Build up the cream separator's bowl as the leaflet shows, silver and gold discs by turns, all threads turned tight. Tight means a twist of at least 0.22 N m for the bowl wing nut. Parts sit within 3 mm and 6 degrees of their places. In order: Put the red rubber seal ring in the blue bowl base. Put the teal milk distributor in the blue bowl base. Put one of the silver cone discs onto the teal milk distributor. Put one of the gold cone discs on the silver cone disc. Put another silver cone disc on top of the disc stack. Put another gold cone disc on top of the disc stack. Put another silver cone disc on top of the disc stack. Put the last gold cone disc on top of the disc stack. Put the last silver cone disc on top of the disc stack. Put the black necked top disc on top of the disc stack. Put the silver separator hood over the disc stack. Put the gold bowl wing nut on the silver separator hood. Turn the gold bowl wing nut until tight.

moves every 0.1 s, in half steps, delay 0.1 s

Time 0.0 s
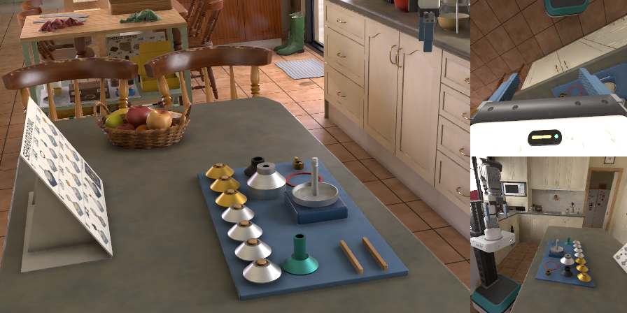C522 R616605680500600500485500401110e688535623

hold
B503500500
B511500500
B522500500
B531500500
B539500500
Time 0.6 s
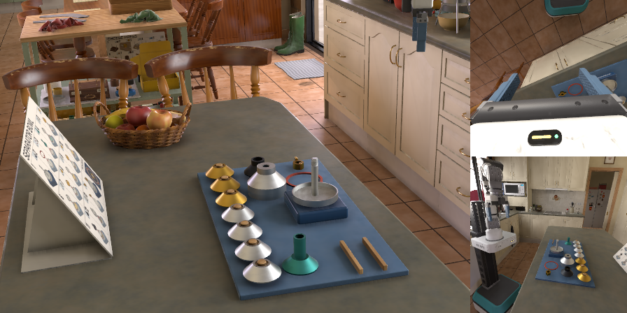C522 R608605681500600500485500401110e680535624

B544500500
B546500500
B545500499
B540500499
B533500499
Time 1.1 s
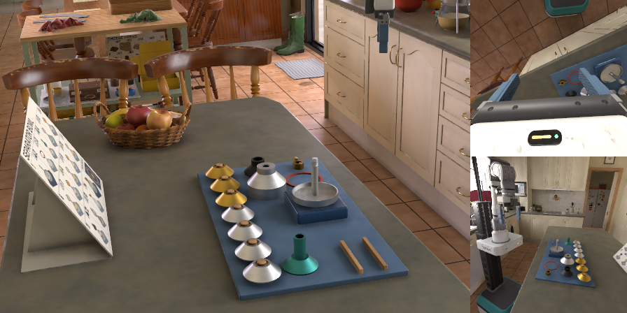C522 R586606684500600500485500401110e658535627

B524500499
B513500499
hold
hold
hold
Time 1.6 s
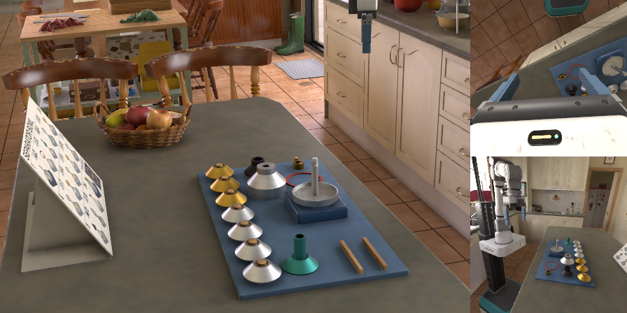C522 R580605685500600500485500401110e652535628

hold
hold
hold
hold
hold
R491502489500500500460 B500500500
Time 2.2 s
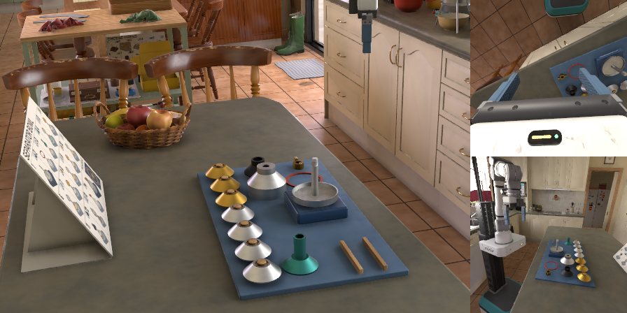C522 R580605685500600500485500401110e652535628

R478510474500500500460
R462532455500500500460
R452556442500500500460
R447570435500500500460
R445574436500500500460
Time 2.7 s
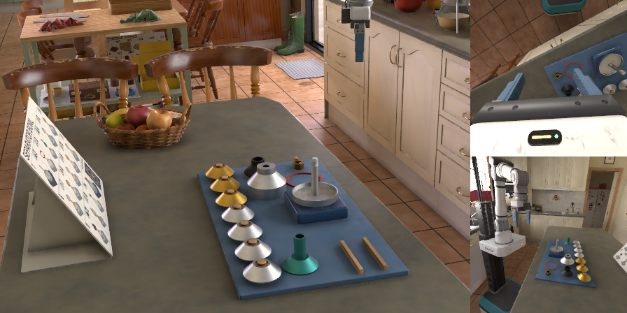C522 R571614675501600500485500401080e648536628

R445574436498500501460
R447574435499500503460
R447574435501502502464
R447574435
R446576438498500501500
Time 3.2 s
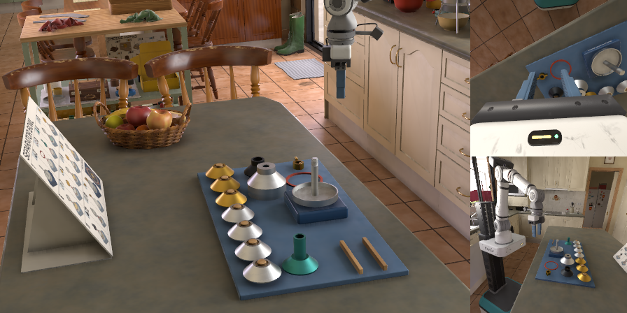C522 R557633659501600501484501401035e636539628

R446576438
R448574437
R448576437
R451578440
R456578447
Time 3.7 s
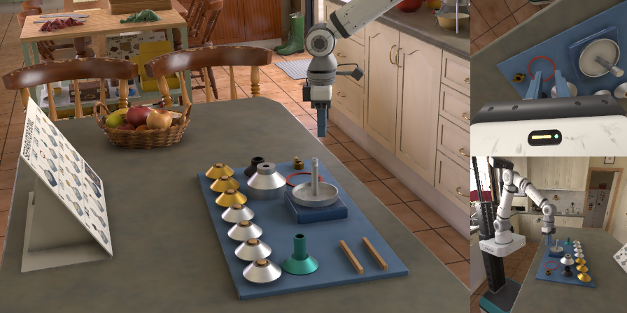C522 R544653642501600500484500401022e619545626

R470566465
R483550481
R495526493
hold
hold
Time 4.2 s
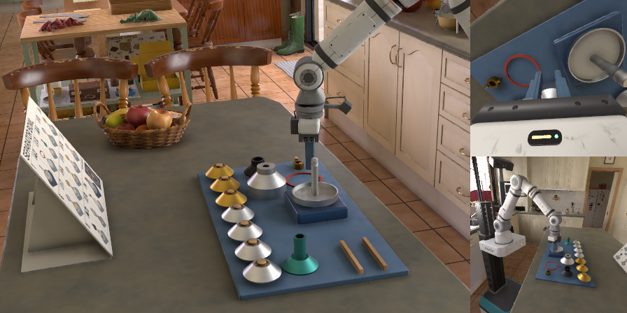C522 R538666636500600500484500401022e611550625

hold
R496518510500498500500
R493538520500494500500
R489556531500490500500
R488562533500488500500
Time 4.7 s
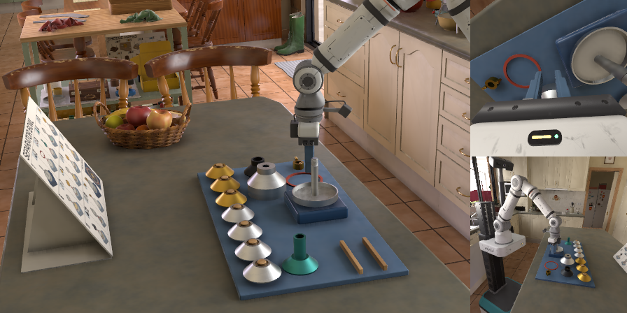C522 R537671639500600500487500401022e606553628

R489554526500488500500
R492540518
R497528508
R499522503502498499500
R500514500
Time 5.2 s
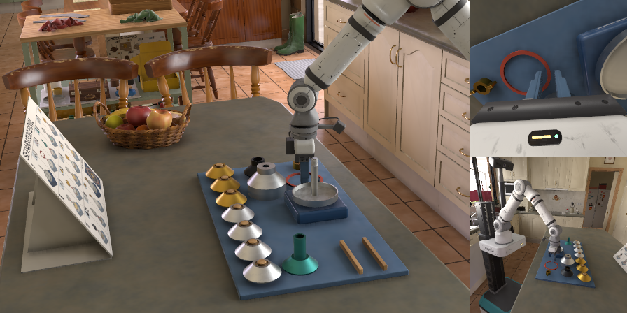C522 R535682644500600500493500400022e599559631

R500504500
hold
R500502500500500500478
hold
hold
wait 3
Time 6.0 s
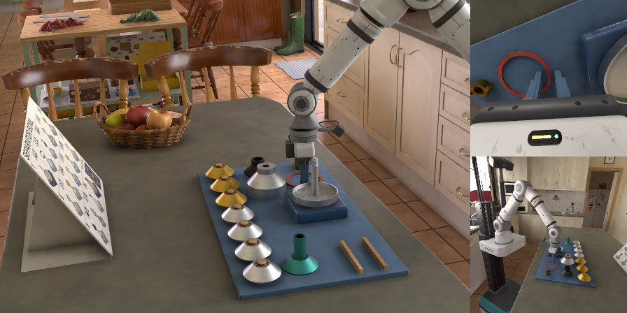C522 R535683644501600500494500400022e599559631

hold
hold
hold
hold
R501498502
R503478501
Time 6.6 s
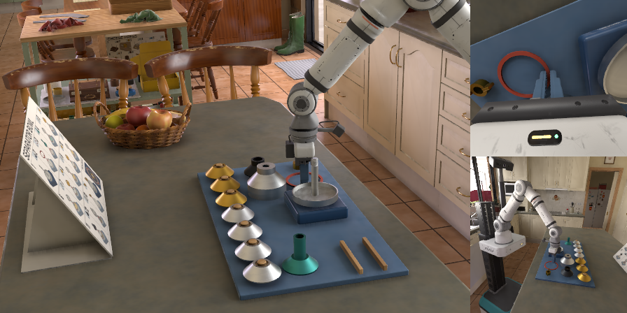C522 R535683644501600500494500400006e599559630

R501452497
R502420488
R502402480
R502396464
R503400449
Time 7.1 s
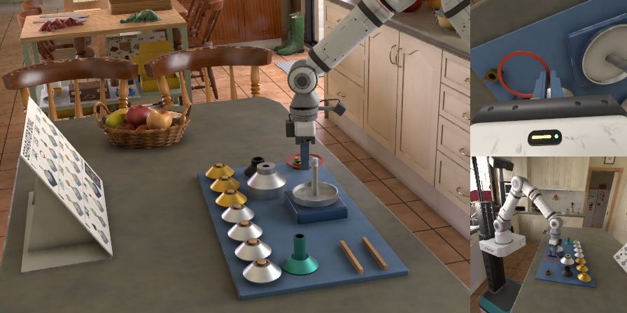C522 R535664640500600500494500400006e610551627

R503414429
R505428413
R505444403
R506458396
R507476393498500501500
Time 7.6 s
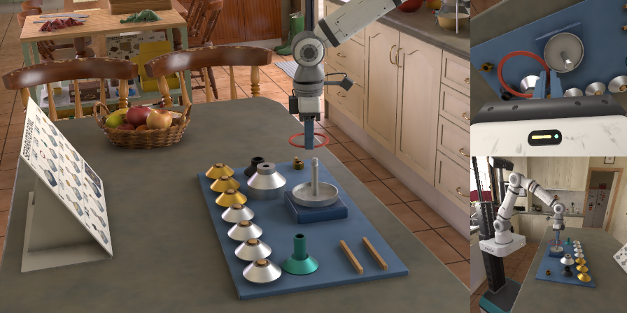C522 R536646617501600501494501400006e619545617

R507490397
R504512427
R501530461
R499526487
hold
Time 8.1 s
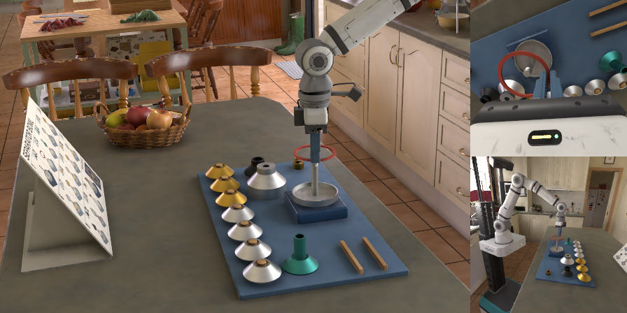C522 R537649601500600500494500400006e618546612

hold
hold
R501518502
R501538502
R500558500
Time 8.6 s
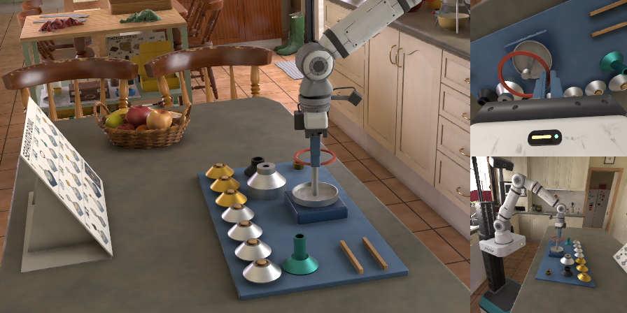C522 R537653601500600500494500400006e616546612

R498568501
R500572500
R500566500
R501550502
R500532500500500500516
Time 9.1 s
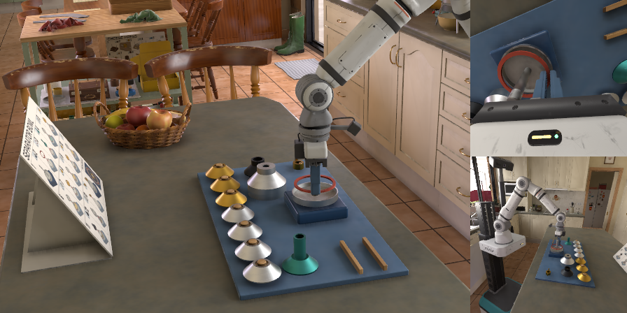C522 R537669601501600500494500400006e608552610

R500514500
hold
hold
hold
hold
R496488486
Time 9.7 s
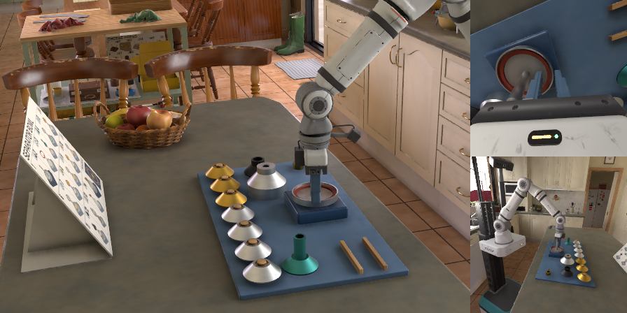C522 R537671601501600500494500400022e607552610

R492476466500500500520
R485470437
R476474412
R473478399500502500500
R473482394
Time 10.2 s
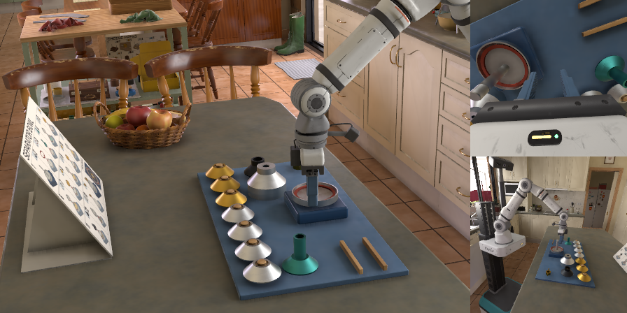C522 R532665584501600500494500400042e607554603

R473482394
R473484394
R474486396
R474488402
R479496424
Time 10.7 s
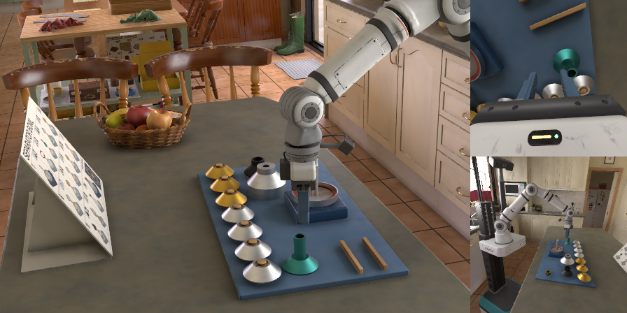C522 R525661558501600501493501400042e602561590

R488504451
R495506478
hold
hold
hold
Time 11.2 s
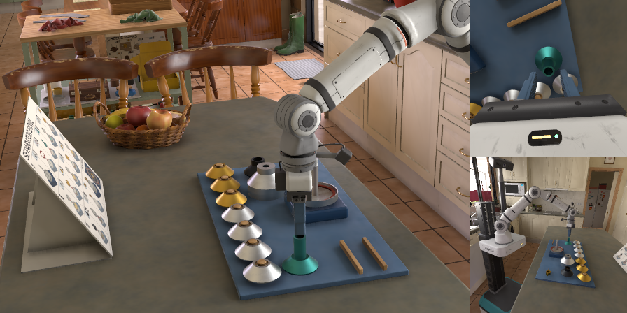C522 R524662551501600500493500400042e600564587

R499514503
R498526501
R500536500
R500536500
R500534500
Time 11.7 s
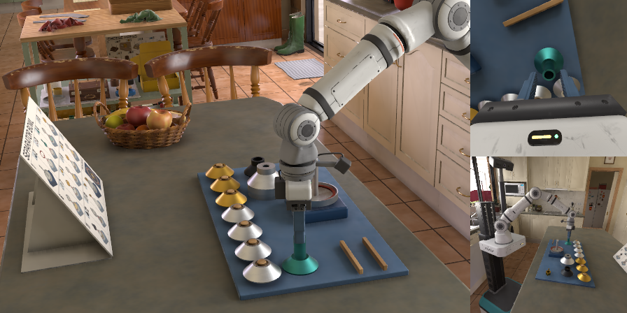C522 R523668551500600500493500400042e598567586

R500528500
R500516500
hold
hold
R500500500500500500460
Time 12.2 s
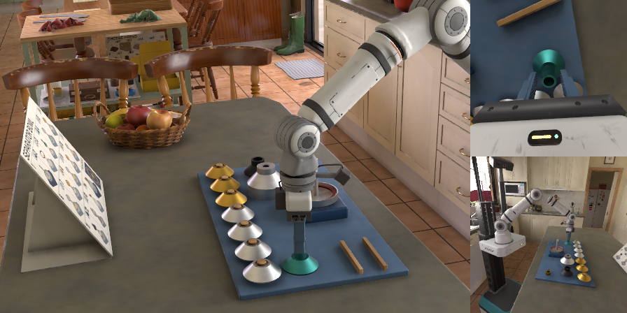C522 R523672551500600500493500400042e597568585

R500500500500500500460
R502500499500500500460
R502500499500500500462
hold
hold
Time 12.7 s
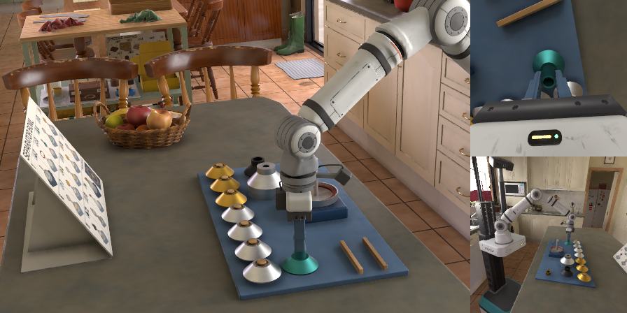C522 R524672551501600500493500400024e597568585

R500488504
R502468510
R507446527
R513432553
R517428577
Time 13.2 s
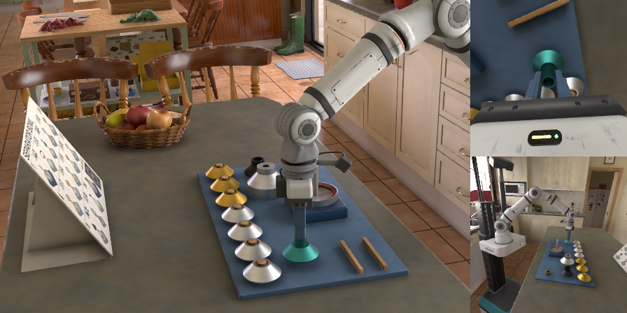C522 R525663557500600500493500400024e601562590

R520432589
R522438593
R523442592
R522444595
R522444595
